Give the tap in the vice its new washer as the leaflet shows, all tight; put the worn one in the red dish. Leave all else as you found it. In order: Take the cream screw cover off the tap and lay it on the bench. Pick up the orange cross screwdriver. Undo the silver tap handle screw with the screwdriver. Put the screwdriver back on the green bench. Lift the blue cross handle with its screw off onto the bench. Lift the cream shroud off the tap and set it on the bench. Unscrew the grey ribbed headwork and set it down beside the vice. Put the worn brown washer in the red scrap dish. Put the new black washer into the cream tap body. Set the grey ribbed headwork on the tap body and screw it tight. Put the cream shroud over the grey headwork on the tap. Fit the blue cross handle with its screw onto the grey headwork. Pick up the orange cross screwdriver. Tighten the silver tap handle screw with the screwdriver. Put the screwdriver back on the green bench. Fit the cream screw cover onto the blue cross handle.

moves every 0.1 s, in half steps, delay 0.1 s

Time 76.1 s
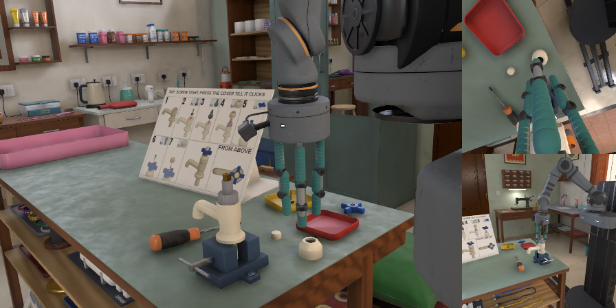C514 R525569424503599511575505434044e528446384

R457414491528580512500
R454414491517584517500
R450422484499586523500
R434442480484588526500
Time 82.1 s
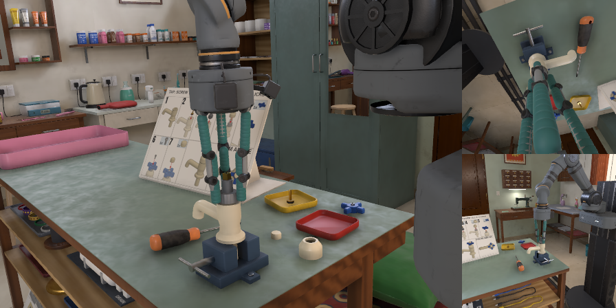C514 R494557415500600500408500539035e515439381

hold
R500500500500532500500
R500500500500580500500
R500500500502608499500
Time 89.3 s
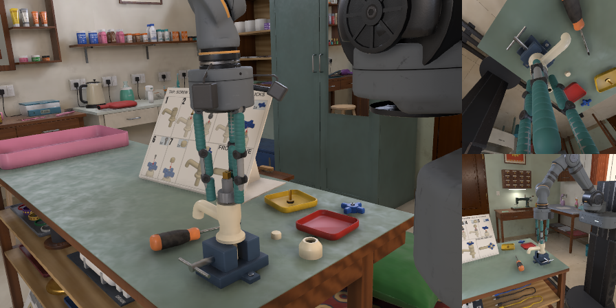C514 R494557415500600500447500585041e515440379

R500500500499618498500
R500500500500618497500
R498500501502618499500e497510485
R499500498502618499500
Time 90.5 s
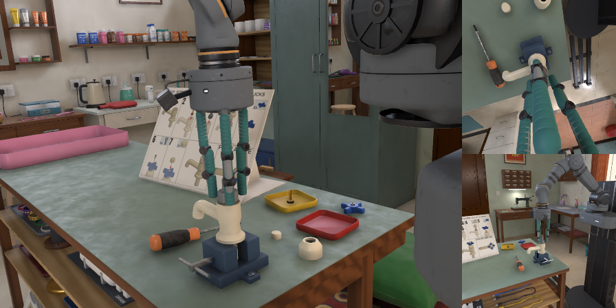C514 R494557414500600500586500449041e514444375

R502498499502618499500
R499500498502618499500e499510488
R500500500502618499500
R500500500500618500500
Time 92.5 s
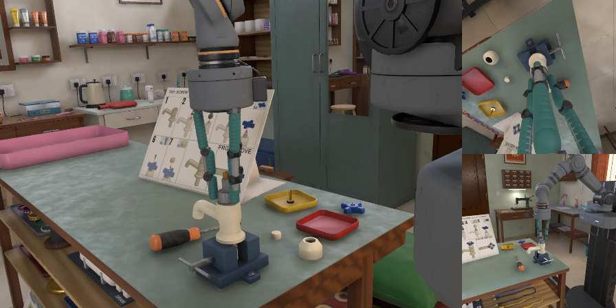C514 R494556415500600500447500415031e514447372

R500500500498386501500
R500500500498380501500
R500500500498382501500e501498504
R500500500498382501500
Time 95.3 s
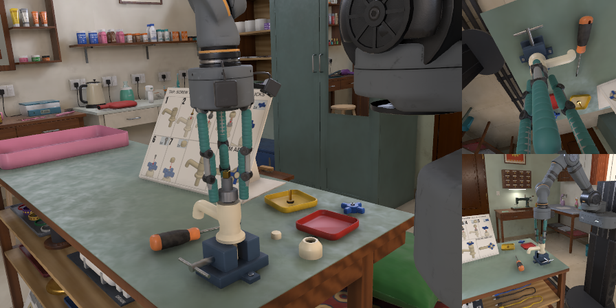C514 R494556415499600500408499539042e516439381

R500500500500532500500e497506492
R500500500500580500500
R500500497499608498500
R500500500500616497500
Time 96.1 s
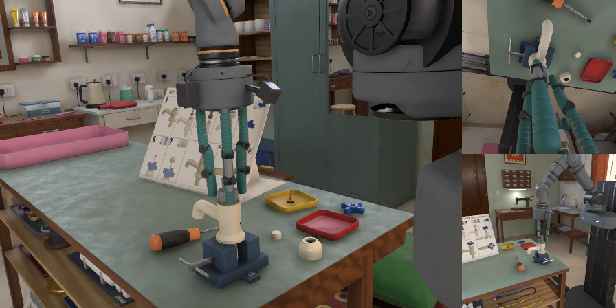C514 R494556415500600500499500600042e514441378

R500500500502620499500
R500500500502618499500
R500500500502618499500e498510487
R500500500502618499500
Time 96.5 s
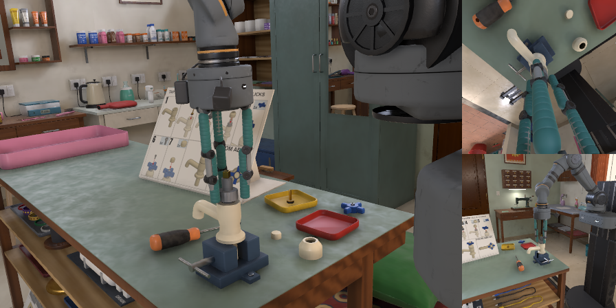C514 R494556414500600500577500564042e514442377

R499500498502618499500
R500500500500618500500
R500500500500618500500
R500500500502618499500
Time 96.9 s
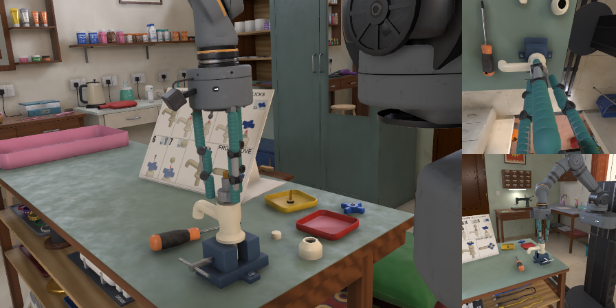C514 R494556415500600500598500480042e514444375

R500500500502618499500
R500500500502616499500
R500500500502618499500
R500500500502618499500
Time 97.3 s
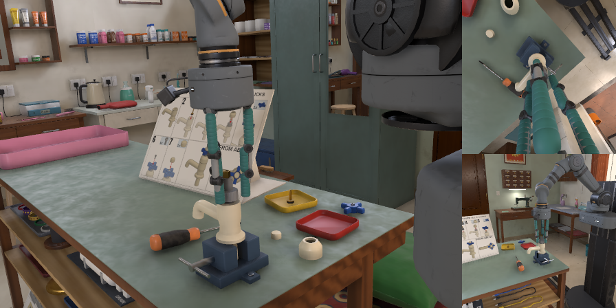C514 R494556414500600499546500411042e514445374

R499500498502618499500
R500500500502618499500e501512487
R500500500500588500500
R500500500500538500500
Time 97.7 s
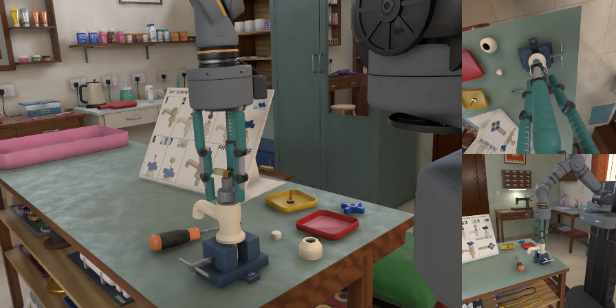C514 R494556415500600500460500408042e514447372

hold
hold
R500500500500500500480
hold
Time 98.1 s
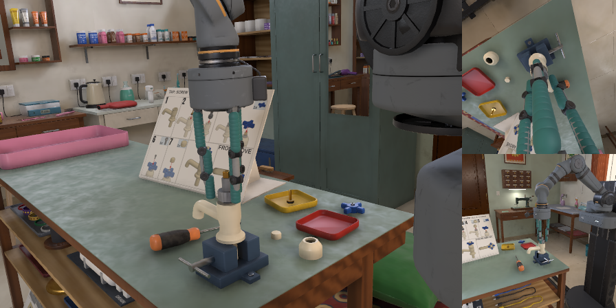C514 R494556415500600500445500417042e514447371

R500500500
hold
hold
hold
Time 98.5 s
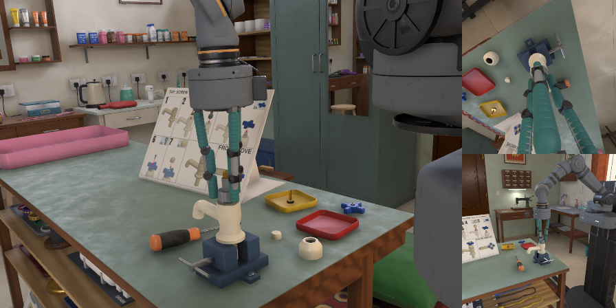C514 R494556415500600500444500417031e514447372

hold
hold
hold
R500500500500468500500
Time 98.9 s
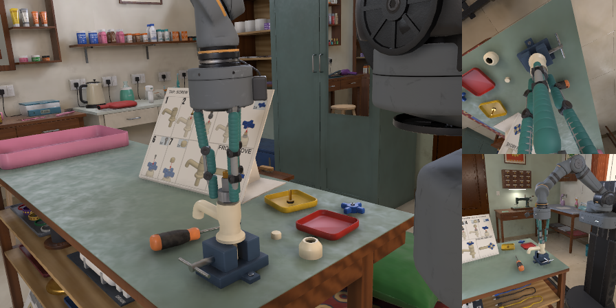C514 R494556415500600500445500417030e514447372

R500500500500420500500
R500500500500392500500
R500500500500384500500
R500500500498382501500
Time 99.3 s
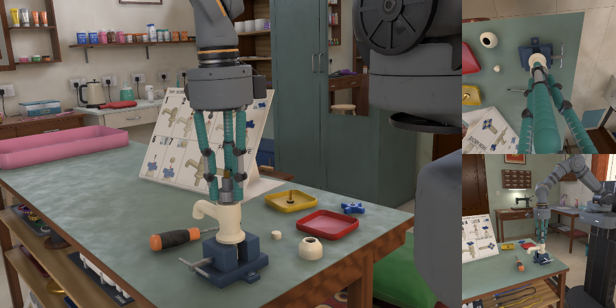C514 R494556415500600500491500400030e514446372

R500500500498380501500
R500500500498382501500
R500500500498382501500
R500500500498382501500
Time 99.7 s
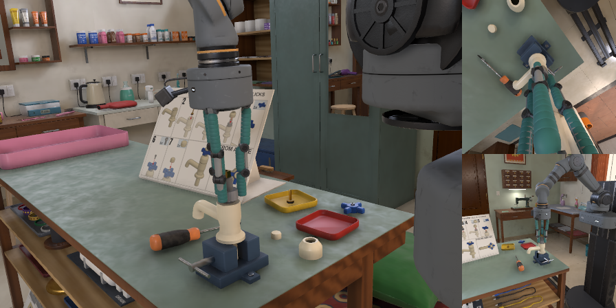C514 R494556415500600500571500430030e514444374

R500500500498382501500
R500500500497382500500e501496504
R500500500497382500500
R500500500497380500500
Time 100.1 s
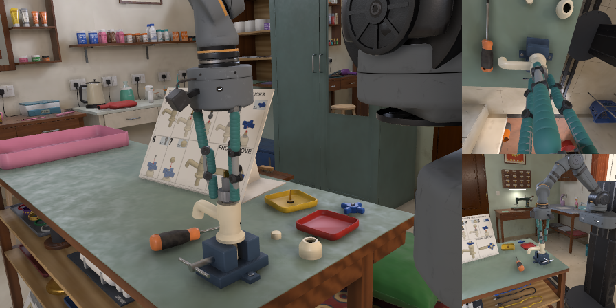C514 R494556415500600501599500511030e514443375

R500500500497382500500
R500500500497382500500
R500500500497382500500
R500500500499382498500
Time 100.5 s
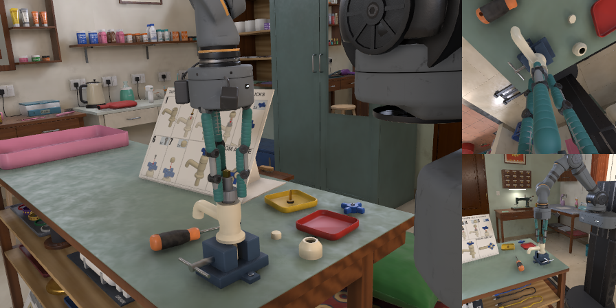C514 R494556415499600501554499584030e514441376

R500500500499382498500
R500500500499382498500e499500506
R500500500499380498500
R500500500499382498500
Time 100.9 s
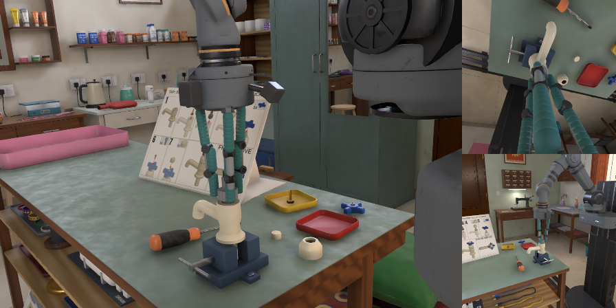C514 R494556415499600501468499595030e515440378

R500500500499382498500
R501500502500412500500
R502500499500460500500
hold
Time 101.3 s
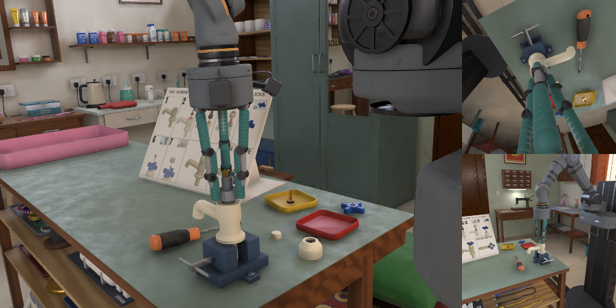C514 R494556415500600500410500543030e515439380

hold
hold
R500496500
R500494500
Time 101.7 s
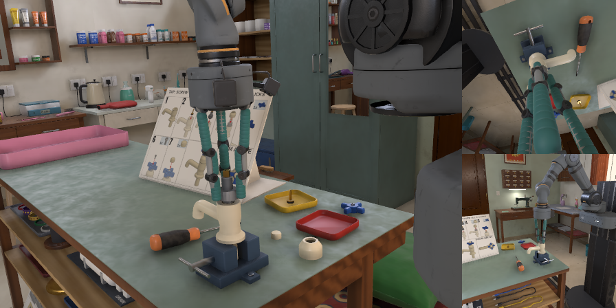C514 R494556414500600500408500539030e515439380

R500492500
R500492500
R500494500
hold
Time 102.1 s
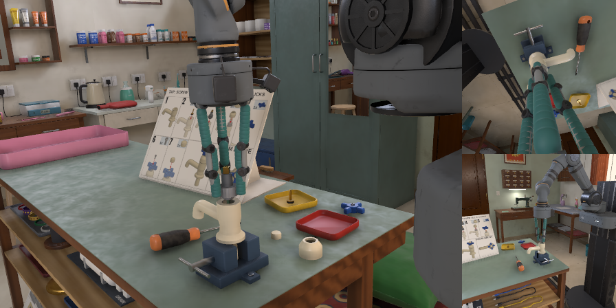C514 R494554414500600500408500539030e516438379

hold
R500496500
R500474500
R493454500
R460468499
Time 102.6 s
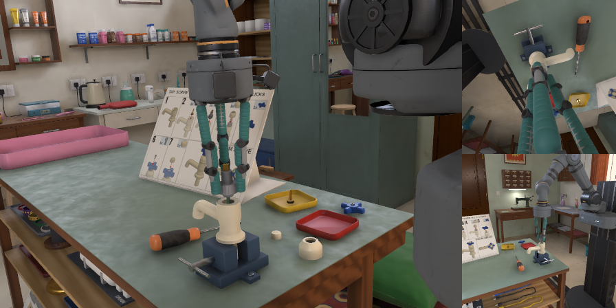C514 R494552414500600500408500539030e517437378

R424500500
R410536501
R417560500
R430576498
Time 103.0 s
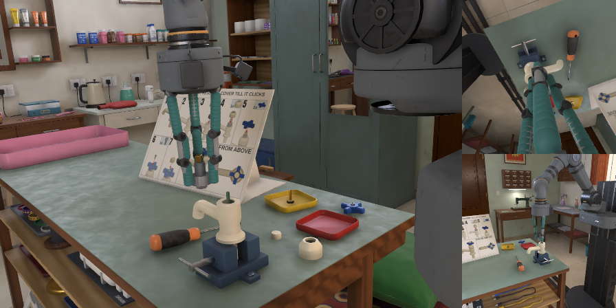C514 R481551415501600500408501539030e509441378

R441586500
R444592501
R446590500
R454582501
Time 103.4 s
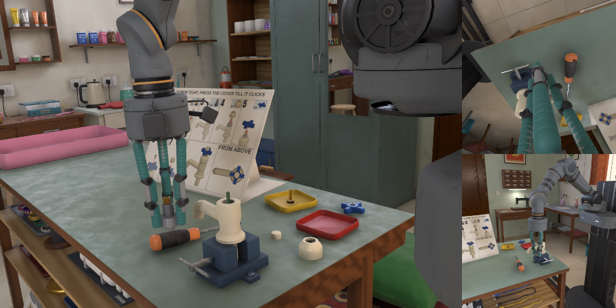C514 R467569414501600499408501539030e497455384

R466572500
R481556501
R491540501
R498522501
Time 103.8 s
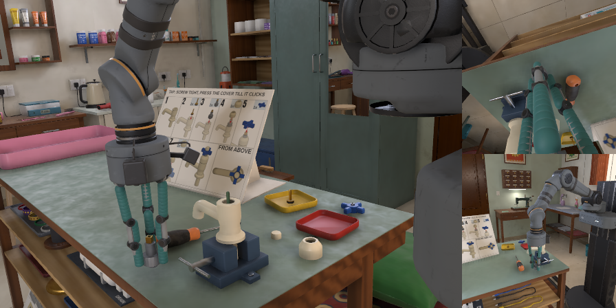C514 R459584414501600500408501539030e489468386

hold
hold
hold
R503500500500500500512
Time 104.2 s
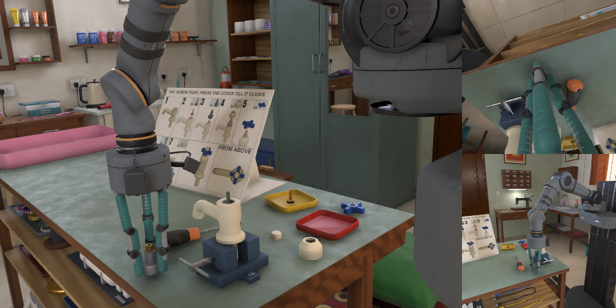C514 R459587414500600500408500539030e489470387

hold
R500500500
hold
R500498500
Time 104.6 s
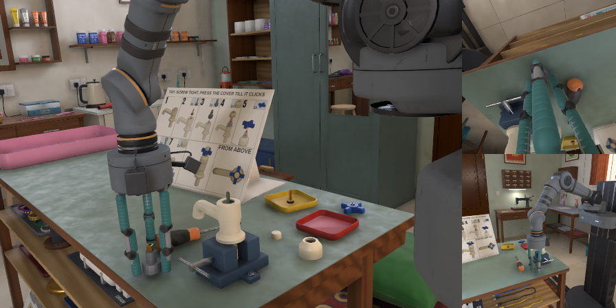C514 R459587414500600500408500539043e489470387

R500482500
R500464500
R500448500e510470483
R504440499500506500500
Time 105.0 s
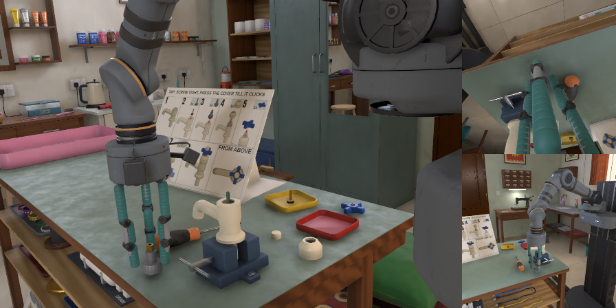C514 R459582414500600500408500539043e490467386

R519430499500538500500
R542422500499572498500
R558416503499592498500
R566416500499600498500
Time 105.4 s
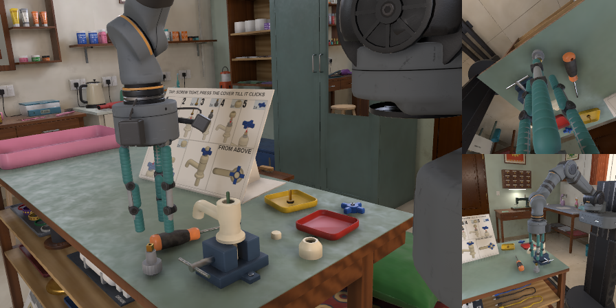C514 R465566415499600500428499569042e495456382

R575424498499602498500
R583438500499602498500
R589460500499596498500
R583480500498584497500
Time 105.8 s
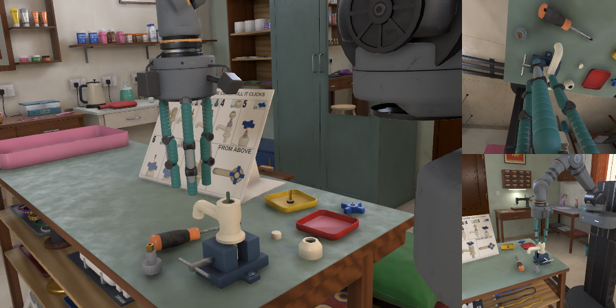C514 R482550415498600501495499600043e508442376

R563502499498560497500
R540516501499538496500
R520516500500518497500
hold
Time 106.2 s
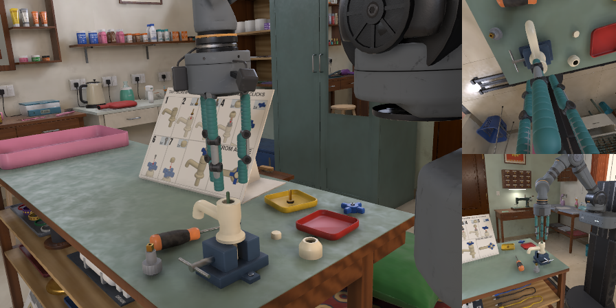C514 R494551415500600500535500594043e515439375

hold
hold
R498516501500500500474
R498530501
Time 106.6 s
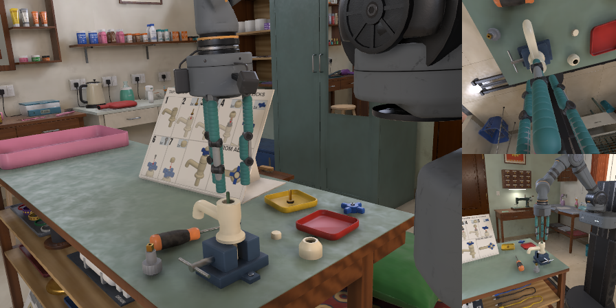C514 R494552415500600501535500594042e516439375

R499532498
R499524498e492518503
R500512500
hold
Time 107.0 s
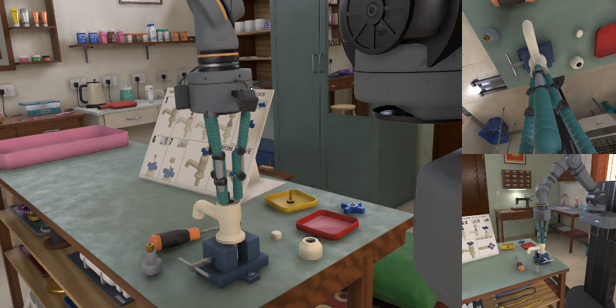C514 R494558414500600500535500594016e514442377

R501500502500500500500
hold
R500500500500500500484
hold
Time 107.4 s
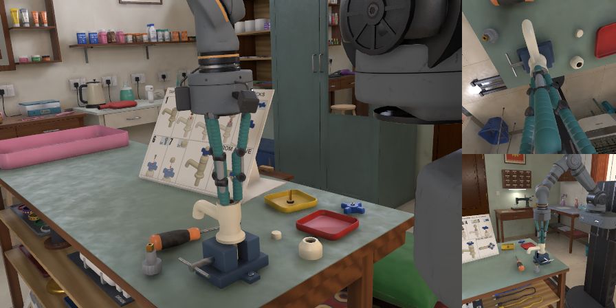C514 R494558415500600500535500594017e514443377

hold
hold
hold
hold
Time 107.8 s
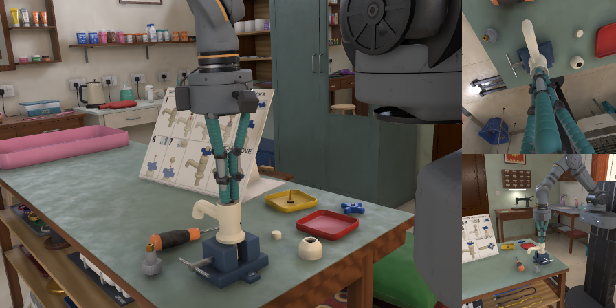C514 R494558414500600500535500594005e514443377

hold
hold
R500498500
R500492500
